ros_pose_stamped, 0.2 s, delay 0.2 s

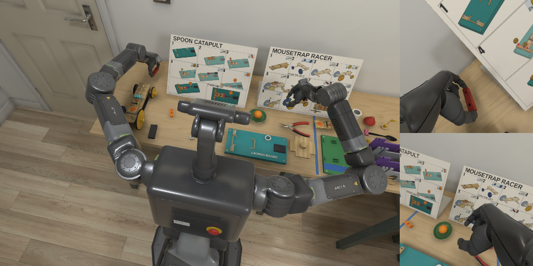R 516 -279 208, 0 41 -91, 100 0 0, 19, tips 15 23 124, 15 71 126, 6 43 74, -10 41 66, -22 40 59. L 692 385 82, 0 0 -100, -99 16 0, 36, tips 15 -12 124, 15 -82 125, 6 -44 65, -9 -41 58, -21 -39 53. Base. Camera -267 -39 1023, 55 10 -83, 21 -98 2
right_pose: {position: {x: 0.5163, y: -0.2791, z: 0.2083}, orientation: {x: -0.691, y: -0.692, z: -0.147, w: 0.148}}
right_gripper: {position: 0.0189}
right_thumb: {thumb_x: 0.0148, thumb_y: 0.0231, thumb_z: 0.1241}
right_index: {index_x: 0.0151, index_y: 0.0708, index_z: 0.1255}
right_middle: {middle_x: 0.0065, middle_y: 0.0432, middle_z: 0.0740}
right_ring: {ring_x: -0.0099, ring_y: 0.0408, ring_z: 0.0661}
right_little: {little_x: -0.0215, little_y: 0.0395, little_z: 0.0591}
left_pose: {position: {x: 0.6916, y: 0.3853, z: 0.0817}, orientation: {x: -0.650, y: 0.760, z: 0.000, w: 0.001}}
left_gripper: {position: 0.0361}
left_thumb: {thumb_x: 0.0150, thumb_y: -0.0116, thumb_z: 0.1245}
left_index: {index_x: 0.0154, index_y: -0.0817, index_z: 0.1254}
left_middle: {middle_x: 0.0064, middle_y: -0.0436, middle_z: 0.0654}
left_ring: {ring_x: -0.0095, ring_y: -0.0405, ring_z: 0.0581}
left_little: {little_x: -0.0208, little_y: -0.0392, little_z: 0.0529}
base: {forward: 0.0000, left: 0.0000, turn_left: 0.000}

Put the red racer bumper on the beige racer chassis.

right_pose: {position: {x: 0.5167, y: -0.2789, z: 0.2084}, orientation: {x: -0.691, y: -0.692, z: -0.146, w: 0.148}}
right_gripper: {position: 0.0188}
right_thumb: {thumb_x: 0.0149, thumb_y: 0.0229, thumb_z: 0.1241}
right_index: {index_x: 0.0150, index_y: 0.0706, index_z: 0.1256}
right_middle: {middle_x: 0.0064, middle_y: 0.0430, middle_z: 0.0735}
right_ring: {ring_x: -0.0099, ring_y: 0.0408, ring_z: 0.0663}
right_little: {little_x: -0.0213, little_y: 0.0395, little_z: 0.0584}
left_pose: {position: {x: 0.6914, y: 0.3861, z: 0.0846}, orientation: {x: -0.653, y: 0.757, z: 0.001, w: 0.000}}
left_gripper: {position: 0.0212}
left_thumb: {thumb_x: 0.0161, thumb_y: -0.0231, thumb_z: 0.1237}
left_index: {index_x: 0.0160, index_y: -0.0703, index_z: 0.1246}
left_middle: {middle_x: 0.0064, middle_y: -0.0446, middle_z: 0.0627}
left_ring: {ring_x: -0.0096, ring_y: -0.0410, ring_z: 0.0574}
left_little: {little_x: -0.0205, little_y: -0.0402, little_z: 0.0517}
base: {forward: 0.0000, left: 0.0001, turn_left: 0.000}
